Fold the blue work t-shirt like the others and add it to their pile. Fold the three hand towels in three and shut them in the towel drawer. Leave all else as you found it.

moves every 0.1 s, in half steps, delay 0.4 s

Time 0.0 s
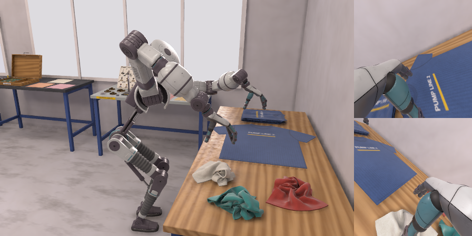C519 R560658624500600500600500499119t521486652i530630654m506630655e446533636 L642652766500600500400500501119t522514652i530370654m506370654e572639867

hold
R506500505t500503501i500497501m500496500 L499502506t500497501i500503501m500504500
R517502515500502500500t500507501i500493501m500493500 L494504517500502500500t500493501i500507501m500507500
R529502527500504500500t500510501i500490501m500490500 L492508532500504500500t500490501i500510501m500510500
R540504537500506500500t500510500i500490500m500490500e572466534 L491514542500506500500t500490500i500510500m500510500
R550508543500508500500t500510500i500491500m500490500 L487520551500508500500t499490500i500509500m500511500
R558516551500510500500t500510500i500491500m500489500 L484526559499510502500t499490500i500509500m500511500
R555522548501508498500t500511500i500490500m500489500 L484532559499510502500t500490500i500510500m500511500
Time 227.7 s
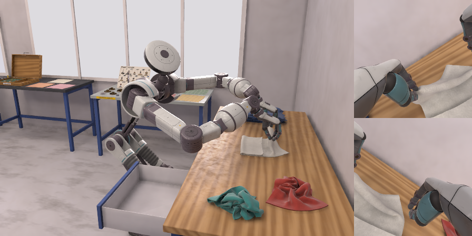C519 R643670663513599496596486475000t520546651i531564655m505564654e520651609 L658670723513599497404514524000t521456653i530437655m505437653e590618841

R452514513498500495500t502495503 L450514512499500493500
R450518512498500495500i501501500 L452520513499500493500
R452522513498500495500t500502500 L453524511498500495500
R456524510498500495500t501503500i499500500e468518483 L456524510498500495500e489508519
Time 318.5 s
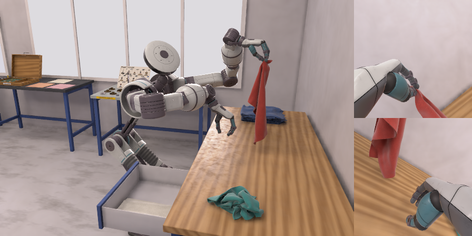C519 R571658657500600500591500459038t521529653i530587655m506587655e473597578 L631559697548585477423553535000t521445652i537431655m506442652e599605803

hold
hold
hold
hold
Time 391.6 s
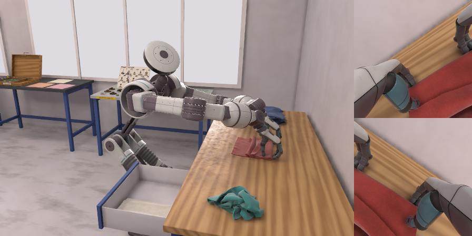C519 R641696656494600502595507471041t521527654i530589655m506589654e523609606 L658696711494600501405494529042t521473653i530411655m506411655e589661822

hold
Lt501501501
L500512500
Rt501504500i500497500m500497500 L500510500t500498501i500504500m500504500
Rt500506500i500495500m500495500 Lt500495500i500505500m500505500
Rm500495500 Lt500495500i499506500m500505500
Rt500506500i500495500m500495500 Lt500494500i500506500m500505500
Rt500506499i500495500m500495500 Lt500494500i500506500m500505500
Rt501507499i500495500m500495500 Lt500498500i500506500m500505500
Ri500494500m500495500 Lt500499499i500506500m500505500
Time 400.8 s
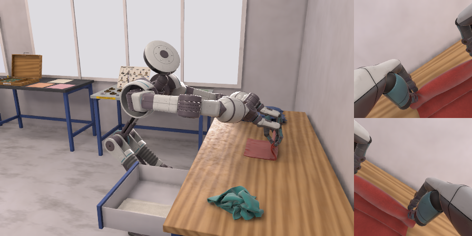C519 R645675655529595491591469471000t522542653i530561654m504559654e514605599 L662675710529595490409531529001t520461653i529439654m506439655e586660831

R453512516 L454510514e485506526
R456514515501500498500 L454514514500500500500e486506525
R459514512 L458514514e486506520
R459520512 L459518512e486506520
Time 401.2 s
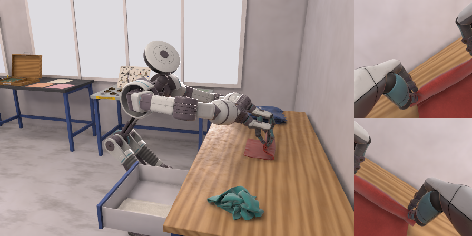C519 R634677659532594490590467471000t522542653i530561654m504559654e510606595 L652678713532594490410533529001t520461653i529439654m506439655e582660838

R461524513 L461522513500500500500
R462528511 L463528513
R466528511 L466528511
R472528509e495510496 L472526509
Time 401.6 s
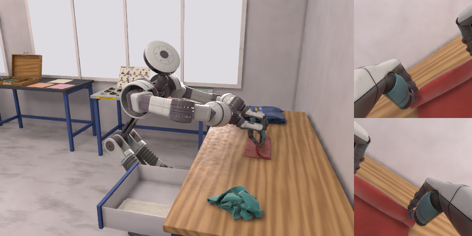C519 R625680662534594490589465471000t522542653i530561654m504559654e506608592 L642680716533594489411534529001t520460653i529439654m506439655e579662843

R477524507 L477524507
R481518507 L484520506
R487516505499500502500 L487516505
R490512502 L490512502
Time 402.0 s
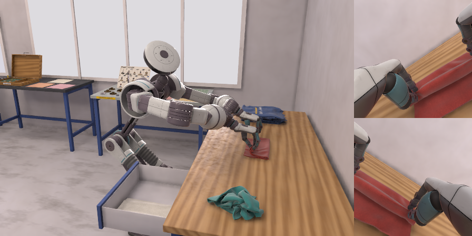C519 R617686664533594490589465471000t522542653i530561654m504559654e504612591 L634686719533594489411535529001t520460653i529439654m506439655e576664847

L495506502
hold
hold
hold
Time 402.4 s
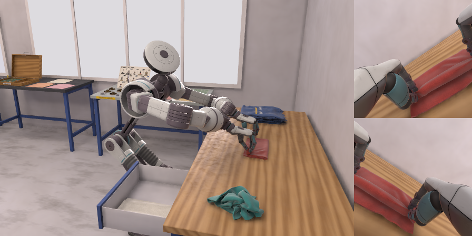C519 R613690665533594490589465471000t522542653i530561654m504559653e504614591 L631690720533594489411534529001t520461653i529439654m506439655e574666848

Rt503531488i498481491m503494496 Lt505469488i499519491m501509494
Rt501513495i499500498m502507499 Lt503486495i500500498m500494498
Rt500492500i500521501m499526503 Lt502506500i500479501m500483500
Rt500483501i500527500m500528501 Lt501515501i500474500m501480500
R500502500t500480501i500525499m501523500 Lt501518502i500476499m501482499
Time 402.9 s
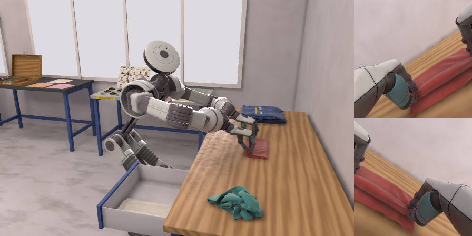C519 R613690665533594490589466471000t522542653i530561654m504559654e504614590 L630691720533594489411534529001t520461653i530439654m505438655e574666849

Rt500489500m501509499 Lt500510501i500487500m500487500
Rt500497500i500503500 Lt500502500i500496500
Rt500501500m500499500 Li500501500
hold
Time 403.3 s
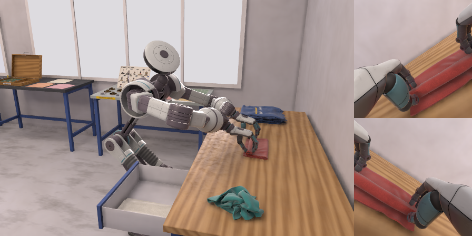C519 R613691665533594490589466471039t521528653i530587654m505588655e504614590 L630691720533594489411534529036t521472653i530413654m506417654e574666849

hold
R500498500
R497496501 L497498501
R495496502 L495496502
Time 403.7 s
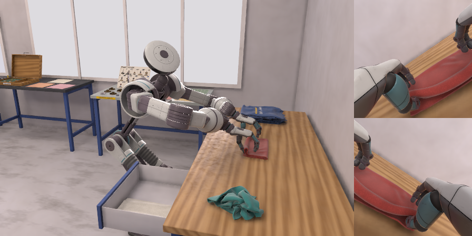C519 R613691665533594490589466471044t521526653i530590654m506590654e504614590 L630691720533594489411534529044t521474653i530410654m506410655e574666849

R492496503 L493494501
R493496501 L493494501
R495494502 L493494501
R495494502 L495496502
R493496501 L495496502
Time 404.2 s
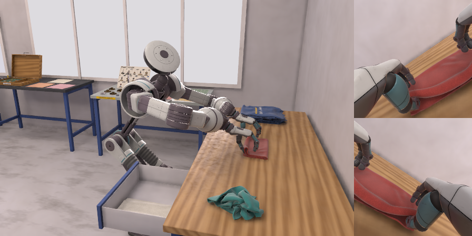C519 R612690666533594490589466471044t521526653i530590654m506590654e504614590 L630690721533594489411534529044t521474653i530410654m506410655e574666849

R493496501 L495496502
R495496502 L493494501
R495496502 L494494504
R495496502e500490500 L494496504e503490504
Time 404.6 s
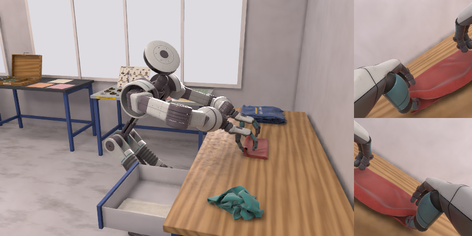C519 R610689666533594490589466471043t521526653i530590654m506590654e503613590 L628689721533594489411534529044t521474653i530410654m506410655e574665849

R495496502 L495498502
hold
hold
hold
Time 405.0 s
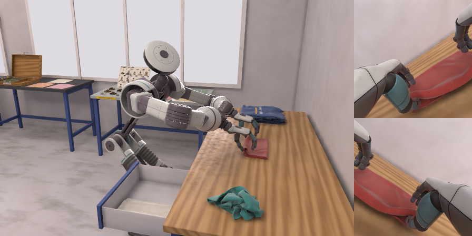C519 R609688667533594490589466471043t521526653i530590654m506590654e503613590 L627688721533594489411534529044t521474653i530410654m506410655e573665850

L500500500
R500494500 L500496500
R500486500501500503500 L500486500503500504500
R501478498501500507500 L501478498503500508500
R503470499502500510500 L503470499502500510500
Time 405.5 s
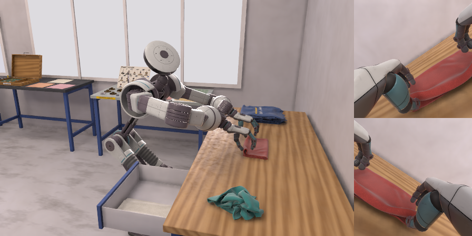C519 R608688667533594490589466471043t521526653i530590654m506590654e503612590 L626688722533594489411534529044t521474653i530410654m506410655e574664850

R504470500503500512500 L505468498503500512500
R506476496504500515500e502466505 L506474496506498516500
R516484494506500516500e507468508 L514484493506498516500
R531488490506498516500 L526490486506498516500
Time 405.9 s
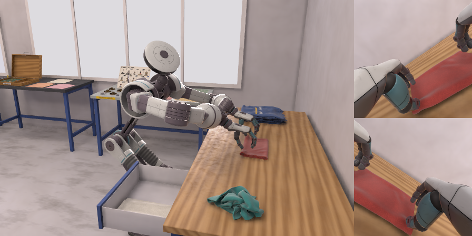C519 R609683667529595491591470471043t521526653i530590654m506590654e502609590 L626683722528595491409530529044t521474653i530410654m506410655e576662849

R544492485506498516500 L538492480506498516500
R554496483504498515500 L547496476504500515500
R554496483504498515500e527486522 L550498479504500515500e523488460
R551498486505500513500e527486522 L547500484505498513500e521486464
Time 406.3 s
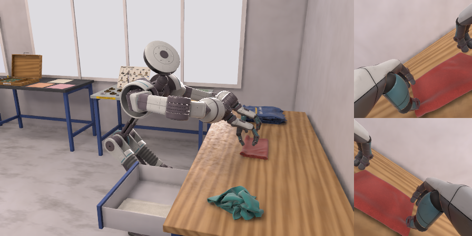C519 R612679666517598494594482471043t521526653i530590654m506590654e503603591 L629679720517598495406518529044t521474653i530410654m506410655e580659843

R545502488505500513500 L542504486503498512500
R541512488503500512500 L538512489503500512500
R536518488504500511500 L536518490504500511500
R530522492503500508500 L532522493503500508500
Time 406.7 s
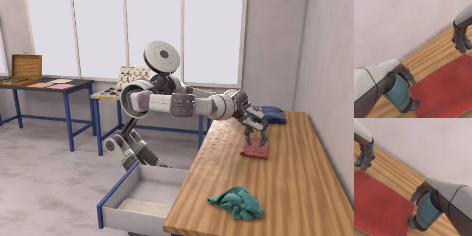C519 R623679662506600498596494471043t521526653i530590654m506590654e509600596 L639679716505600499404505529044t521474653i530410654m506410655e586657833

R525522494501500507500 L528522493501500507500
R520520496502500505500e519504516 L521520497502500505500
R515516496502500505500e513506510 L515516496500500504500
R511512496e508508506 L511512496501500503500
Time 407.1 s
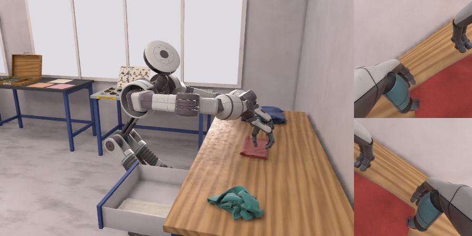C519 R630682660496600501596504471043t521526653i530590654m506590654e515602600 L646683713496600502404496529044t521474653i530410654m506410655e588658827

R508508497e506502505 L508506497
R503502499500500500500e505498504 L504502500
Re502502501
hold
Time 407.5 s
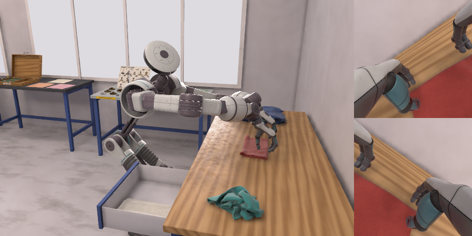C519 R634686659492600502595508471043t521526653i530590654m506590654e519604603 L650686713492600503405491529044t521474653i530410654m506410655e589658824

hold
hold
R500504500 L500504500
R500508500 L500508500
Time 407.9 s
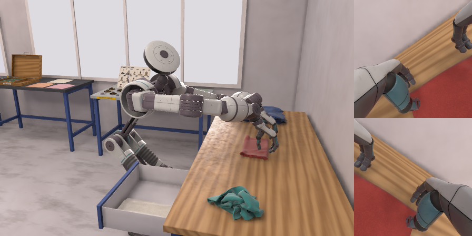C519 R634687659492600502595509471043t521526653i530590654m506590654e519604603 L650687713492600503405491529044t521474653i530410654m506410655e589659824

R499512502 L498510499
R499514502 L498514499
R497516501 L500516500
R497516501 L499516502497498501500e497500505
